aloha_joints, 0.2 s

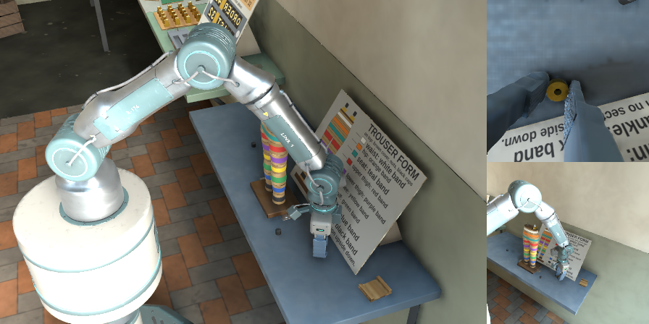R joints 32 47 98 13 35 -7, 537 -277 13, 7 10 -99, 57 81 13, 25. Torso joints 109. Base. Camera -8 -1138 1041, 29 74 -60, 92 -39 -4
[0.554, 0.817, 1.707, 0.218, 0.616, -0.119, 0.28, 0.109, 0.000, 0.000, 0.000]

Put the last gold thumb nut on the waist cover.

[0.554, 0.811, 1.708, 0.218, 0.621, -0.118, 0.16, 0.109, 0.000, 0.000, 0.000]
